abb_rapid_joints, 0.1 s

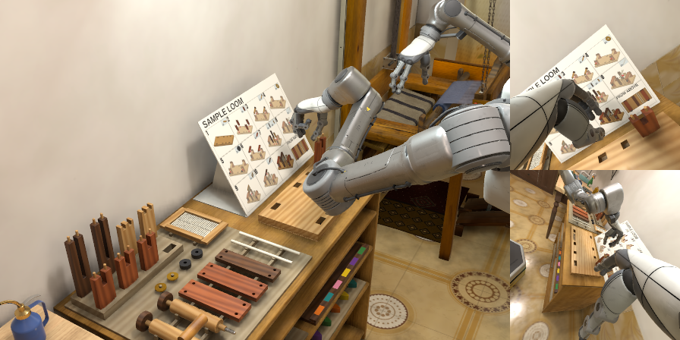R joints 48 51 -19 96 95 -93 -39, 648 -270 1003, 0 1 -100, 13 99 0, 104, tips 9 -10 133, 26 112 135, 6 113 135, -10 43 72. L joints 49 18 -45 95 5 -101 74, 720 86 916, 12 3 -99, -92 -38 -12, 23, tips 15 -32 134, 26 -70 135, 7 -70 135, -11 -43 69. Torso joints 707. Base. Camera -424 1069 1678, 71 -49 -51, -58 -81 -2
T_ROB_R: MoveAbsJ [48.1,50.7,-19.3,96.2,94.6,-92.8,-38.7], vmax, fine, tool0;
T_ROB_R: g_MoveTo 103.7;
T_ROB_R: Set_thumb [8.8,-10.1,133.0];
T_ROB_R: Set_index [25.8,112.3,134.9];
T_ROB_R: Set_middle [6.5,112.8,135.3];
T_ROB_R: Set_ring [-10.5,43.3,71.6];
T_ROB_L: MoveAbsJ [48.7,18.4,-45.0,94.5,5.4,-100.9,74.3], vmax, fine, tool0;
T_ROB_L: g_MoveTo 22.6;
T_ROB_L: Set_thumb [15.5,-31.5,133.7];
T_ROB_L: Set_index [26.0,-70.5,135.4];
T_ROB_L: Set_middle [7.2,-70.2,135.1];
T_ROB_L: Set_ring [-10.7,-43.4,69.2];
Set_torso [707.0];
Set_base [0.0,0.0,0.0];

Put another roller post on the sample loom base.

T_ROB_R: MoveAbsJ [48.1,50.7,-19.3,96.2,94.6,-92.8,-38.8], vmax, fine, tool0;
T_ROB_R: Set_thumb [8.8,-9.9,133.1];
T_ROB_R: Set_index [25.8,112.4,134.9];
T_ROB_R: Set_middle [6.5,112.7,135.4];
T_ROB_R: Set_ring [-10.3,43.2,71.3];
T_ROB_L: MoveAbsJ [44.7,24.6,-43.0,101.7,7.1,-101.5,72.6], vmax, fine, tool0;
T_ROB_L: g_MoveTo 22.4;
T_ROB_L: Set_thumb [15.0,-32.1,133.9];
T_ROB_L: Set_index [26.0,-70.6,135.4];
T_ROB_L: Set_middle [7.2,-69.8,135.1];
T_ROB_L: Set_ring [-10.7,-43.3,71.4];
Set_base [0.1,0.0,0.0];
